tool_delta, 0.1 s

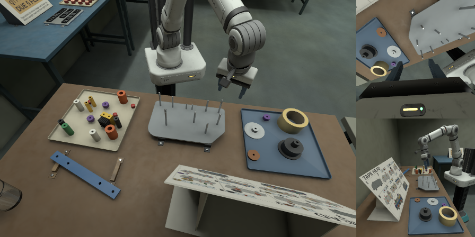R 196 445 467, 10 98 19, -87 -1 50, 67. Base. Camera 721, 1 79 61, 100 -2 0

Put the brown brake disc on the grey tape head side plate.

R514460535508491529499 B500500500
